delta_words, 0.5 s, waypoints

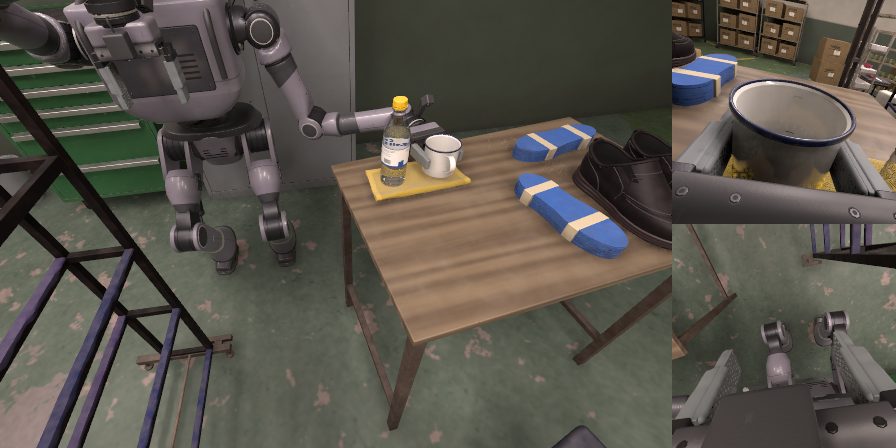R -348 233 578, 0 100 0, -99 0 -13, 94. L 244 461 678, 34 8 -94, -94 0 -34, 83. Camera 1238, -4 71 70, 100 5 0

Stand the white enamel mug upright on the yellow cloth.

R right 0 L down 9 away 1 close 10
